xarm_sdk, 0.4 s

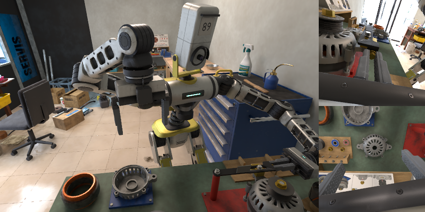R 401 -319 358, 0 0 -100, 0 100 0, 110. L 476 129 122, -22 -98 -2, -98 22 1, 11. Base. Camera 786 -406 594, -86 30 -42, 34 94 -3
right.set_servo_cartesian([400.8, -319.4, 358.5, 179.9, 0.0, 179.9])
right.set_gripper_position(850)
left.set_servo_cartesian([476.4, 129.4, 122.1, 156.0, -88.6, -78.7])
left.set_gripper_position(85)
base.move(0.0, 0.0, 0.0)

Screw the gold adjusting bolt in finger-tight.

right.set_servo_cartesian([400.6, -319.5, 358.6, 179.9, 0.0, 180.0])
left.set_servo_cartesian([476.4, 128.4, 122.0, 268.8, -46.3, -191.6])
left.set_gripper_position(0)
base.move(-0.2, 0.0, 0.0)
